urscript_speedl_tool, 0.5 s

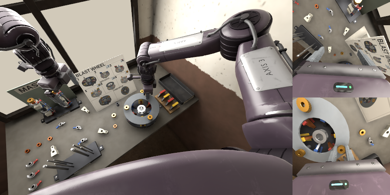R 7 568 407, 0 100 0, -7 0 100, 25. L -346 427 319, 0 100 0, 14 0 99, 110. Base. Camera 1477, 0 83 56, 100 0 0

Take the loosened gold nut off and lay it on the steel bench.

speedl(in_tool([0.000, -0.001, 0.000, 0.00, 0.00, -2.17]), a=5) # right
rq_move(254) # right
speedl(in_tool([0.000, 0.000, 0.000, 0.00, 0.00, 0.00]), a=5) # left
rq_move(0) # left
set_base([0.000, 0.000, 0.000])
